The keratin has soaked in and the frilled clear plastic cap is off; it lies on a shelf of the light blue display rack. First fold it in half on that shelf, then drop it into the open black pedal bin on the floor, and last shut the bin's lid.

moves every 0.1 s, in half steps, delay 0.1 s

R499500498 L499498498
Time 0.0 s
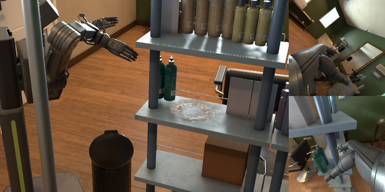C526 R482650667548566558577500436081t513490603i518589604m503590605r489590602l476588586e428608585 L456644777592484464464504407081t513510603i518411604m503411605r489410602l476412586e363709790

hold
R500504492505504505500
R503512480509512511500e491500495
R506520464520524520500e482500491
R507530450528534528500e473500486
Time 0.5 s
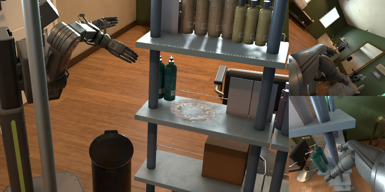C526 R482651665548565559574505433081t513490603i518589604m503590605r489590602l476588586e427608584 L457644777592485464464504407081t513510603i518411604m503411605r489410602l476412586e363709790

R505538437538546537500e468506479
R503546426548556546500e461510475
R500552417559568551500e454512471
R492554413568580556500e449516467
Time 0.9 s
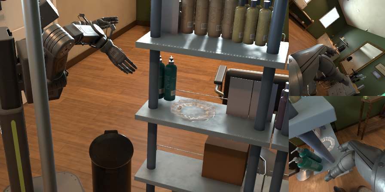C526 R483658655550562560550537421081t513490603i518589604m503590605r489590602l476588586e422609580 L456644777592485464464504407081t513510603i518411604m503411605r489410602l476412586e363709790

R484556413579590561500e446522463
R479556418588600565500e443530460
R475552425598608568500e439536459
R473548433605616572500e437544456 L498500499
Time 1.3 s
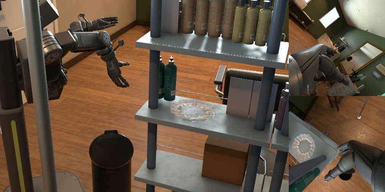C526 R482667640561553559489579440081t513490603i518589604m503590605r489590602l476588586e413613574 L456644777592484464464504407081t513510603i518411604m503411605r489410602l476412586e363709790

R472540443610622575500e437552456
R476536452615624581500e442560455
R480528459618622586500e445568458
R489522466621618589500e449576459
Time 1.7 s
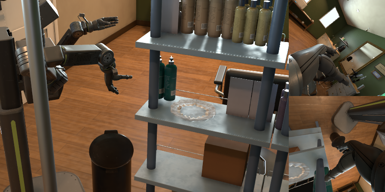C526 R478674630575550543437573526081t513490603i518589604m503590605r489590602l476588586e402622566 L456644777592485464464504407081t513510603i518411604m503411605r489410602l476412586e363709790

R496518468620612593500e454576465
R503516468619604594500e457580468
R509516467615592595500e462580471
R513520466612582592500e467578477
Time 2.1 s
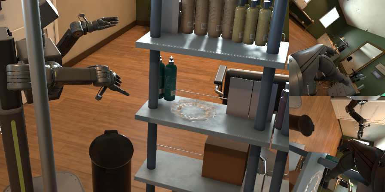C526 R477678624569564534459495591081t513490603i518589604m503590605r489590602l476588586e393635559 L456644777592485464464504407081t513510603i518411604m503411605r489410602l476412586e363709790

R517524467605572588500e474576481
R517526467598562582500e477572485
R516528471587550575500e483568487
R515530475577540566500
